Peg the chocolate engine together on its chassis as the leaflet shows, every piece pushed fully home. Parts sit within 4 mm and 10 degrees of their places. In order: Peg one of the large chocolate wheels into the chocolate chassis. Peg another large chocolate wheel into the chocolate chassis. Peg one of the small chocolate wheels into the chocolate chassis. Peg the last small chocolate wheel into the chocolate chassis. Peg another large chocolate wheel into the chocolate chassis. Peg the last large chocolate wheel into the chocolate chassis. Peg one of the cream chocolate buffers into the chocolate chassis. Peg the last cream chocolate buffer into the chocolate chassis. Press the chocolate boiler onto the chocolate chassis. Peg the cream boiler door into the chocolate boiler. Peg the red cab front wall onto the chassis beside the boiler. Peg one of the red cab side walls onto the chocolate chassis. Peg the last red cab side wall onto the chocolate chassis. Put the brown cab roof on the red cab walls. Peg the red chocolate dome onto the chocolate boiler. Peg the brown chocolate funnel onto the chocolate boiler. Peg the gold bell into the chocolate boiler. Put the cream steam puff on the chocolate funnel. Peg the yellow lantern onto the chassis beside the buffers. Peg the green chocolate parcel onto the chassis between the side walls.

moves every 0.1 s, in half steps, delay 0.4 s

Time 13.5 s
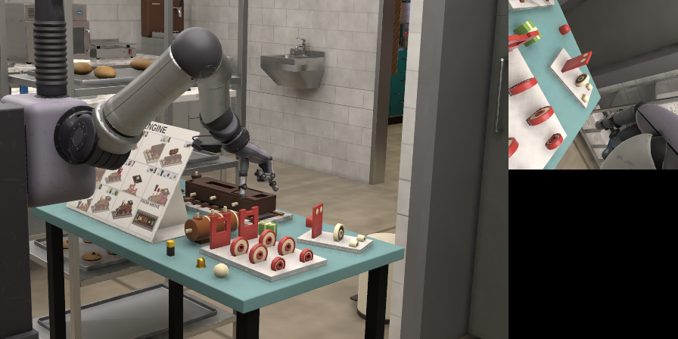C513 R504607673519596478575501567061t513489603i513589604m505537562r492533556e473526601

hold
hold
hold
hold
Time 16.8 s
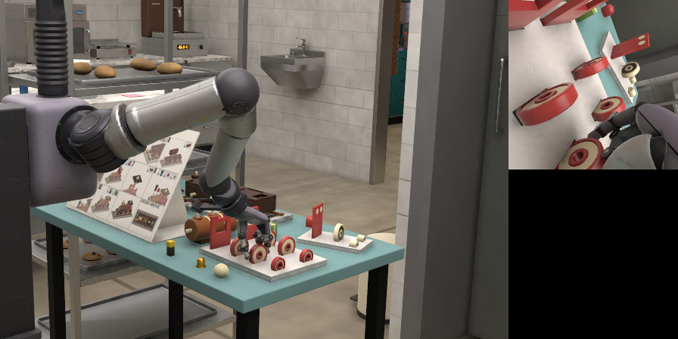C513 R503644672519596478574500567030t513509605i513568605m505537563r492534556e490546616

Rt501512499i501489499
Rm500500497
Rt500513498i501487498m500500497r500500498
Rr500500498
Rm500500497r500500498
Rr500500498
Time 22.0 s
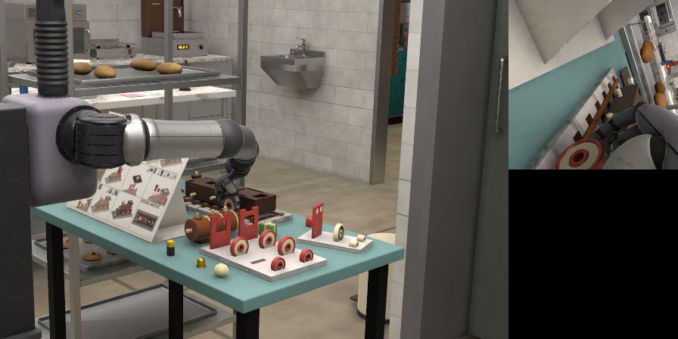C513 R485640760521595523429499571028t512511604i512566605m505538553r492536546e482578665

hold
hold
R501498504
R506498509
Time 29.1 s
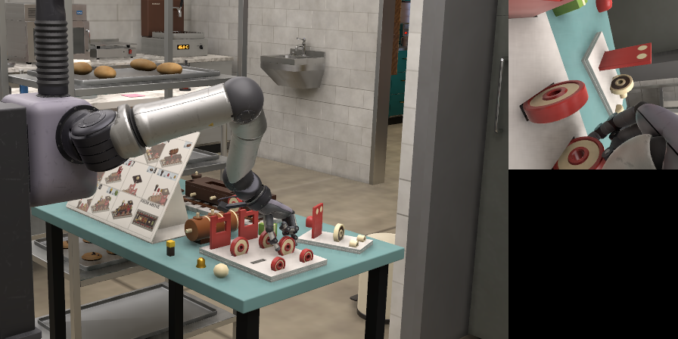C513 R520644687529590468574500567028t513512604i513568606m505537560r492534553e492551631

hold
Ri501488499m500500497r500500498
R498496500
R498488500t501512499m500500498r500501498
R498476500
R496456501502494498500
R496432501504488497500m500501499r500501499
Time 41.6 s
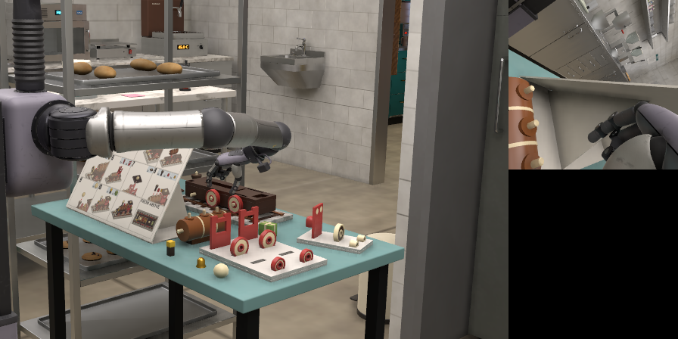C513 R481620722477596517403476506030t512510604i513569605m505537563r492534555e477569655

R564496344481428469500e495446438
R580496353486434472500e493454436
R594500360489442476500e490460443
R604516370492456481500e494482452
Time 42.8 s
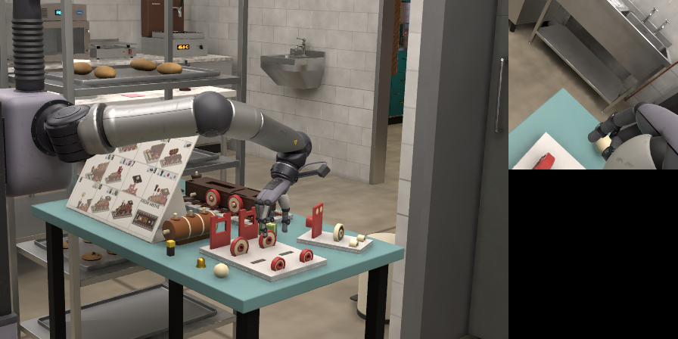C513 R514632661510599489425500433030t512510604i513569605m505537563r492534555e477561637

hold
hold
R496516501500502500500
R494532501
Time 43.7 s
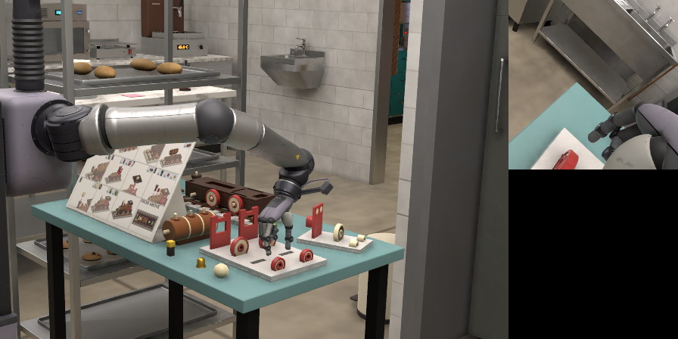C513 R514640661510599488425500434030t512510604i513569605m505537563r492534555e478565639

R498508500t500498500i500501500m500500501
Rm500500501
Rt500503500i500496500m500500501
Rt500505500
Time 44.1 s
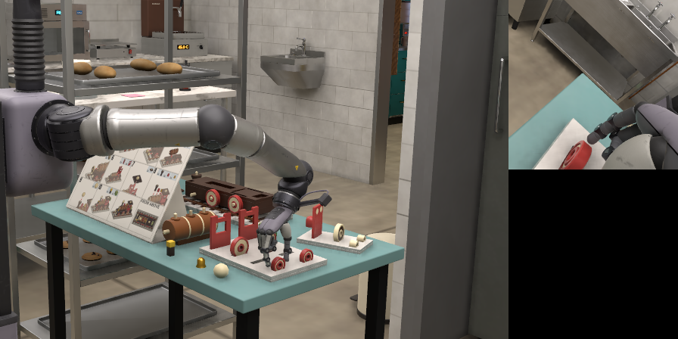C513 R514645661511599488425500434025t513513604i513566605m505536562r492534555e478567640

Ri500495500m500500499
Rt500504500i500495500
Rt500499500i500499500
Rt500504499i500496499
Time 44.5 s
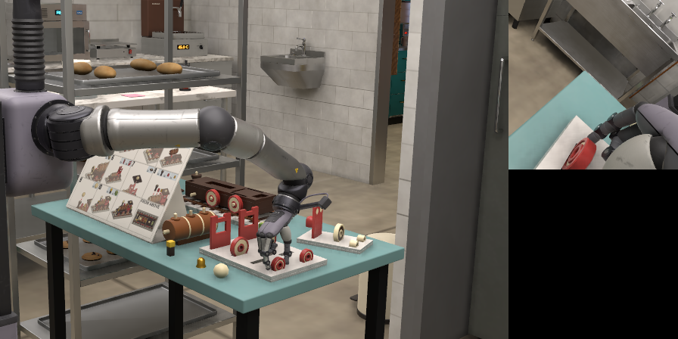C513 R514646661511599488425500434023t513514605i513564605m505537563r492534555e478567640

Rt500509498i501492498m500500498r500500498
Rt500512498i501489498m500500497
Rr500500497
Rt501511498i501489498m500500497
Rr500500498
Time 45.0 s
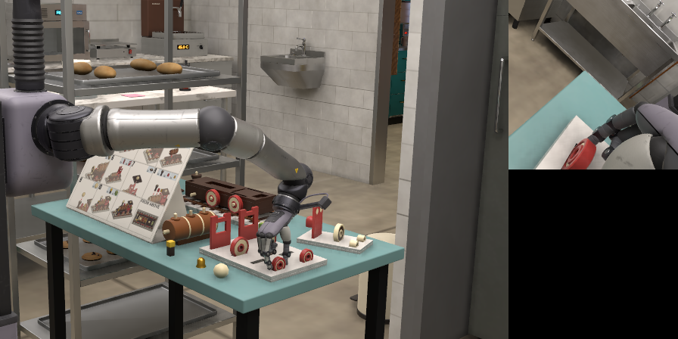C513 R514646661511599488425500434019t513517604i513561605m505537562r492534555e478567640

Rm500500497r500500498
hold
Rm500500497r500500498
hold
R498496500m500500498r500501498
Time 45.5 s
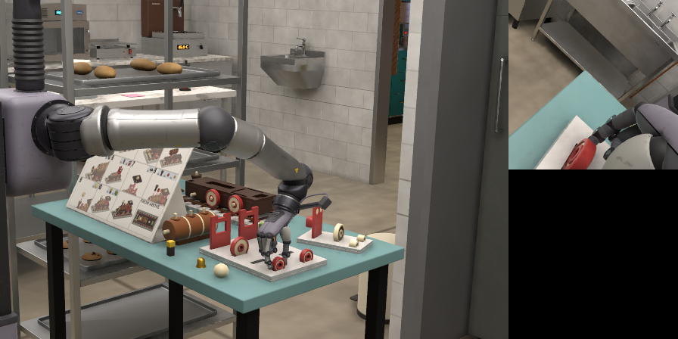C513 R514646661511599488425500434018t513518604i513560605m505537556r492534551e478567640

R498490500
R496482501
R496468501m500501499r500501499
R496452499
R489428498e496472470
R479406496
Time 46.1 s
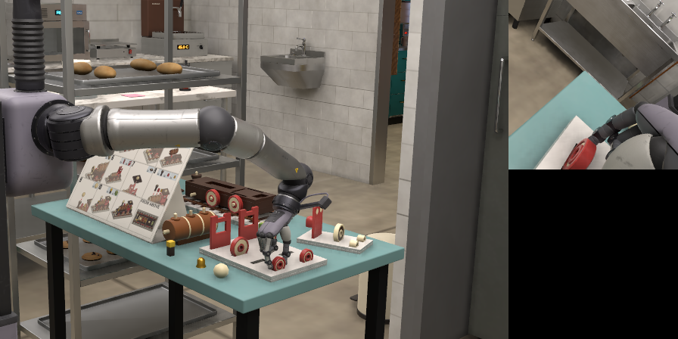C513 R514645661511599488425500434018t513518604i513560605m505537554r492535548e478567640

R453390491
R427388484
R402410479e471450418
R393440477e469454427
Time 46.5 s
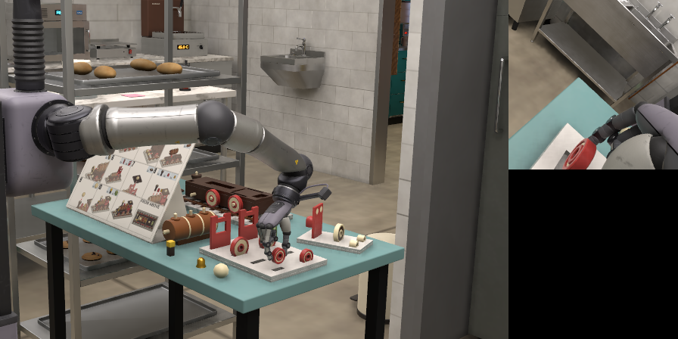C513 R513637661511599488425500434018t513518604i513560605m505538553r492536548e477562636

R417468484e476468452
R451486492
hold
hold
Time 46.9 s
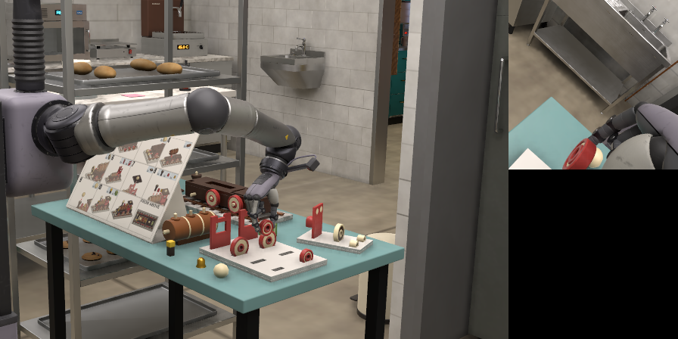C513 R502621658512599488425501434018t513518604i513560605m505538553r492536548e473554623

hold
R496500501500500502500
hold
hold
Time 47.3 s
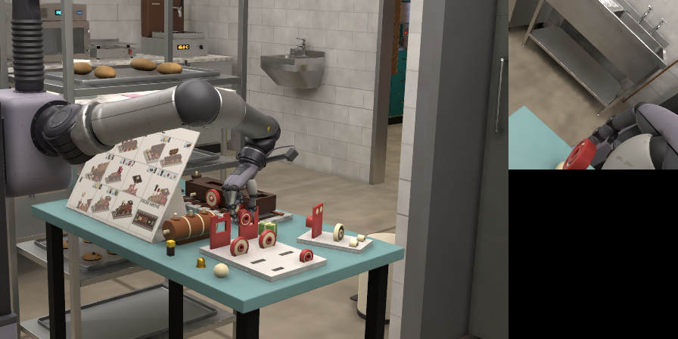C513 R494618657511599488425501434018t513518604i513560605m505538553r492536548e471552620

R498498500
B506503500
B517507500
B528512500
B538517501
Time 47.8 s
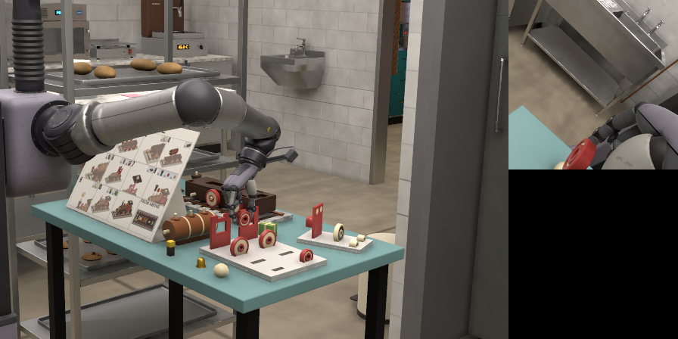C513 R494619657510599488425500434018t513518604i513560605m505538553r492536548e471552620

B547520501
B553523501
B557524501
B558525501
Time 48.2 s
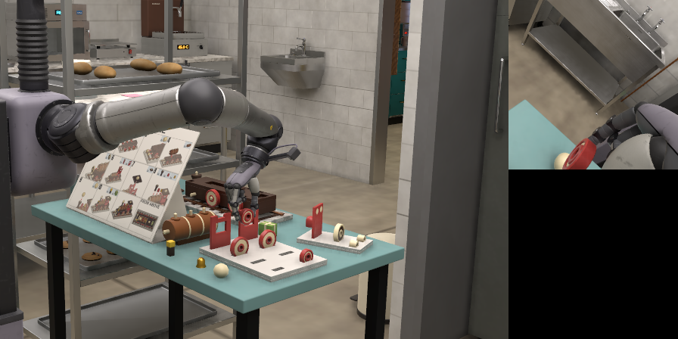C513 R498618664510599489425500434018t513518604i513560605m505538553r492536548e476552631

B556524501
B552523500
B546520500
B538516501
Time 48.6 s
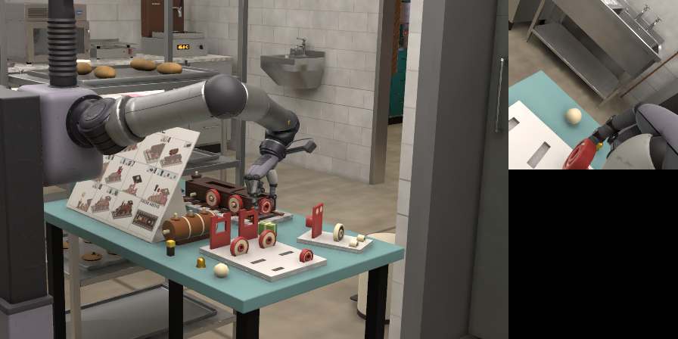C513 R511618692510599488425500434018t513518604i513560605m505538553r492536548e488552655

B528512501
B517507500
hold
hold
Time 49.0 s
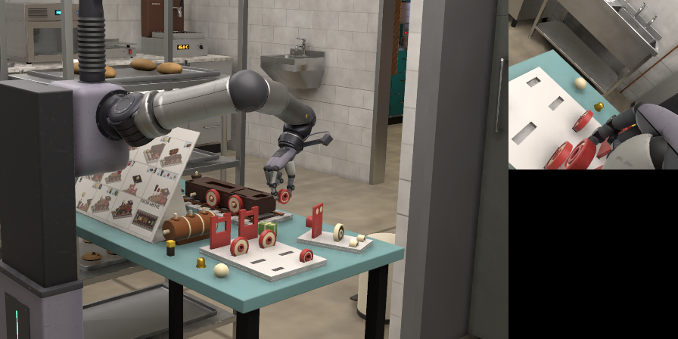C513 R520619711510599488425500434018t513518604i513560605m505538553r492536548e497552675

hold
hold
hold
hold
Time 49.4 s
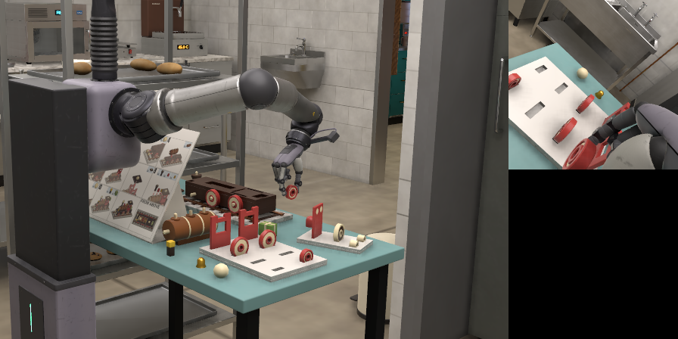C513 R523619716510599488425500434018t513518604i513560605m505538553r492536548e499552679

hold
hold
R466504534
R433510569500498500500
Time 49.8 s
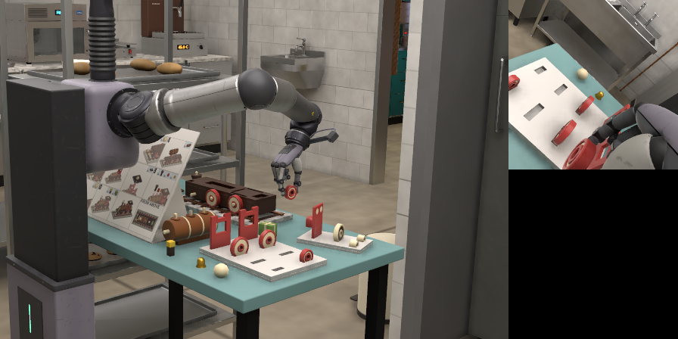C513 R523619716510599488425500434018t513518604i513560605m505538553r492536548e500552679

R401516602502492498500
R383518618503480495500
R376520622509460492500e508476596
R376520620514440489500e503478602
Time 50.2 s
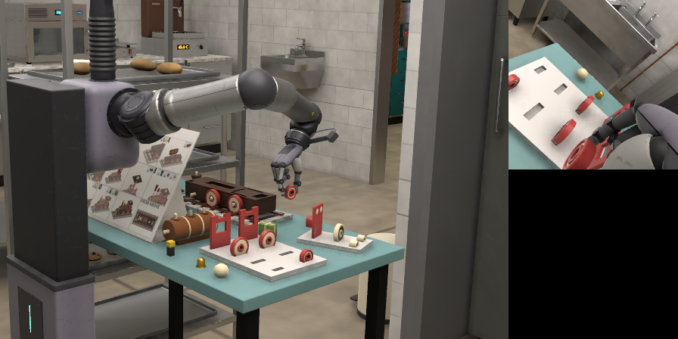C513 R519619720510599489425500434018t513518604i513560605m505538553r492536548e500551682

R382520610520424488500
R390518600524416489500
R399516592527414492500
R406514589527414494500
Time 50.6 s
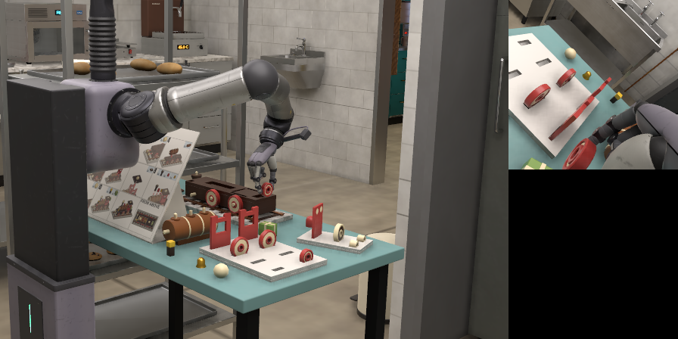C513 R504622737515599492435504424018t513518604i513560605m505538553r492536548e502546697

R410514586528414496500e480490580
R412516586526412499500e481496575
R410516588527412503500e480502572
R409518592526414505500e478506572
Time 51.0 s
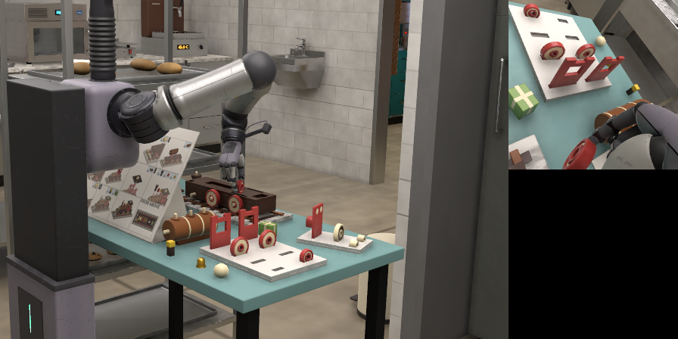C513 R485625756520597516481520404018t513518604i513560605m505538553r492536548e499543712

R402520600526414509500e473514577
R401526604524418509500e471522579
R416544589519432510500
R438562568514450507500
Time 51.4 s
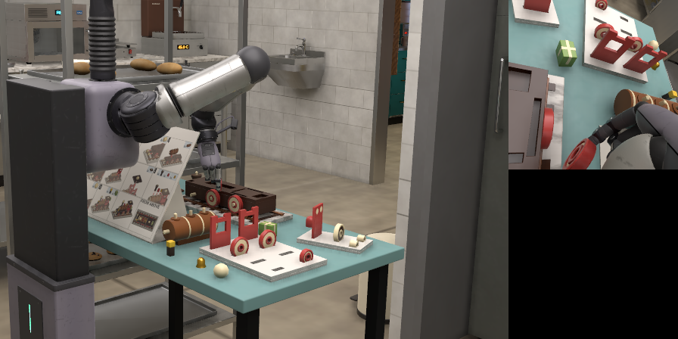C513 R473628769510593534522532408018t513518604i513560605m505538553r492536548e496543725

R462566545509472506500
R481560524
R490540512
hold
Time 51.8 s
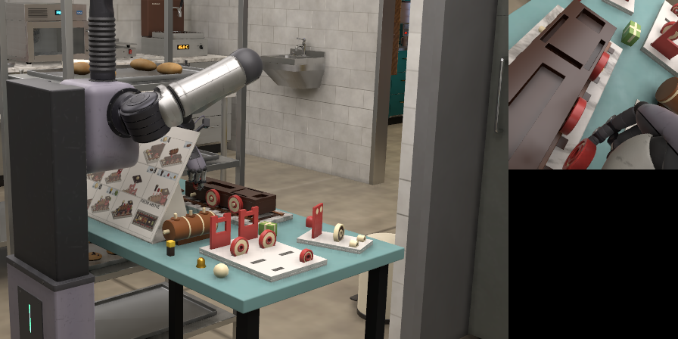C513 R458633784488589545555543429018t513518604i513560605m505538553r492536548e492547737

R498508502500500500500
hold
hold
hold
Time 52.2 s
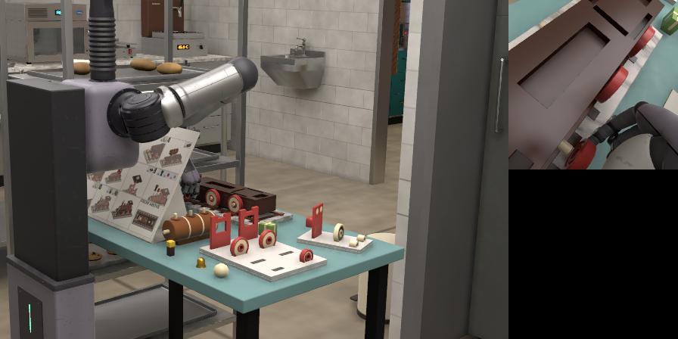C513 R454642789482587546560547435018t513518604i513560605m505538553r492536548e490552742

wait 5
R500498498502496498500
R502496498504494497500
hold
R500496500502498498500
R500498502
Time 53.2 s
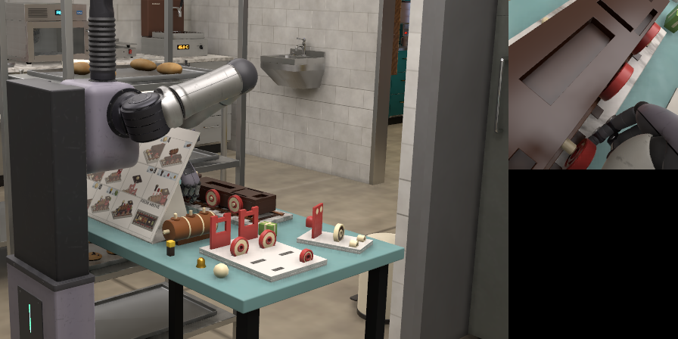C513 R455642789482587546561547436018t513518604i513560605m505538553r492536548e490552742

R503498504e504506499
R506498507
R506500509
R506500507
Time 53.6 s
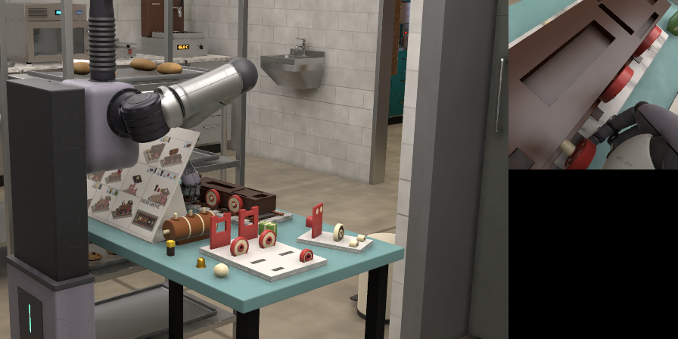C513 R455642789482587547562547437018t513518604i513560605m505538553r492536548e490551742

hold
hold
hold
hold
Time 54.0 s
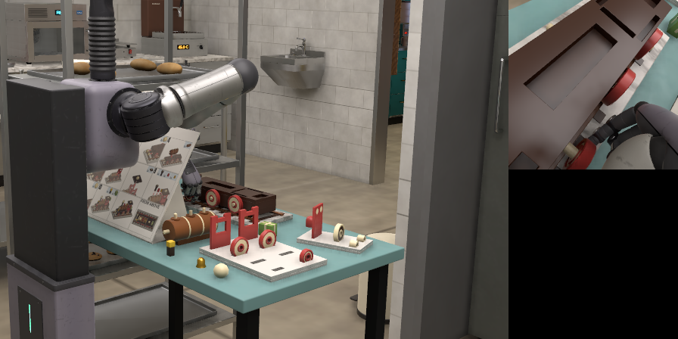C513 R456642790483587547563546437018t513518604i513560605m505538553r492536548e491552742

hold
R503498504
R508498509
R513498514
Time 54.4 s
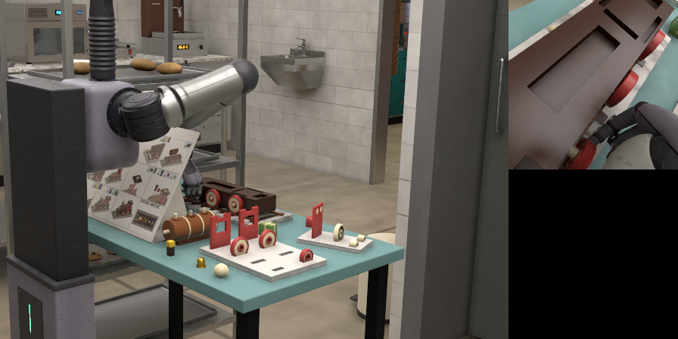C513 R456642790482587547563546437018t513518604i513560605m505538553r492536548e491552742

R513500516
R510500510
Rt501508499i501492499r500501499
Rt501503500i501497500r500500499
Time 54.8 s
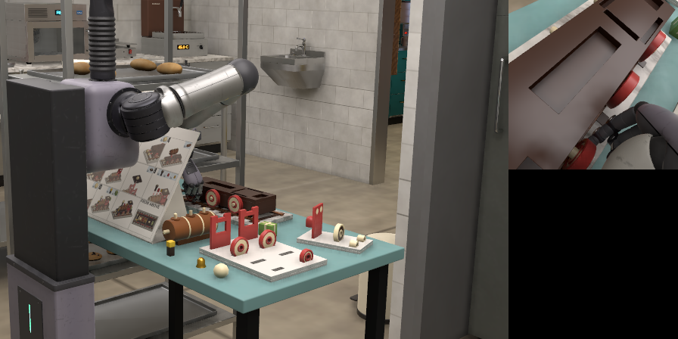C513 R457642791482587547563546437018t513518604i513560605m505538553r492536548e491552742

Rt500499500i500501500r500499500
R500500502t500498500i500502500r500499501
R498500500t501497500i500503500r500500501
Rt501497500i500504500
